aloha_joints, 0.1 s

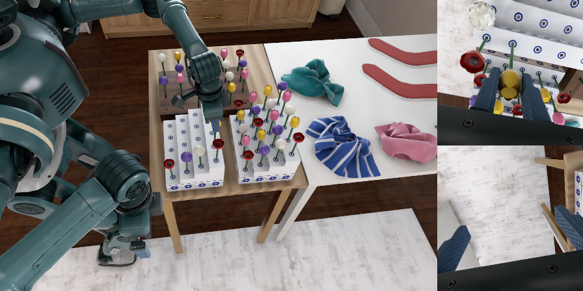R joints -8 98 26 125 -72 100 -141, 314 -363 318, 0 0 -100, 0 100 0, 110. L joints 98 2 -94 75 -89 86 -106, 494 -61 247, 13 -1 -99, -1 100 -1, 27. Torso joints 402. Base. Camera 418 -599 945, 9 55 -83, 99 -11 3
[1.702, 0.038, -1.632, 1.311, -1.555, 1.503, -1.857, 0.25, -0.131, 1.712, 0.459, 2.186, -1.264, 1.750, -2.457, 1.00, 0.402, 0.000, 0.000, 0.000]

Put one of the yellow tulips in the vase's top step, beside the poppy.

[1.694, 0.037, -1.638, 1.310, -1.562, 1.495, -1.856, 0.16, -0.131, 1.713, 0.459, 2.186, -1.264, 1.750, -2.457, 1.00, 0.402, 0.000, 0.000, 0.000]
